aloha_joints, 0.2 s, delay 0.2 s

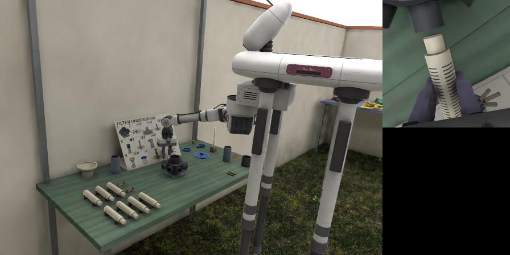R joints 67 83 -104 80 86 -75 54, 756 -260 57, 0 0 -100, 64 77 0, 26. Torso joints 666. Base. Camera -104 1204 744, 42 -87 -28, -89 -45 6
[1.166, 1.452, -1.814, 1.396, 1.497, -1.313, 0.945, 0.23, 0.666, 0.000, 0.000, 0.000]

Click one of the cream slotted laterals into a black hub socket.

[1.191, 1.453, -1.820, 1.454, 1.484, -1.313, 0.980, 0.15, 0.666, 0.000, 0.000, 0.000]
